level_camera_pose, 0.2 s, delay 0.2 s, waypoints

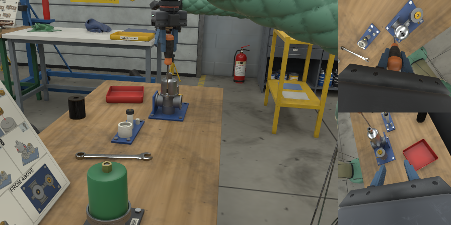R -18 241 1415, -19 75 -63, -96 0 29, 50. L 3 210 1145, 0 100 0, 91 0 41, 29. Camera 467, 1 36 93, 100 -2 0
R495560604481575437404500529050 L501552536500600500591500541029

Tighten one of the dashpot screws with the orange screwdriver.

L501552537500600500524500597000
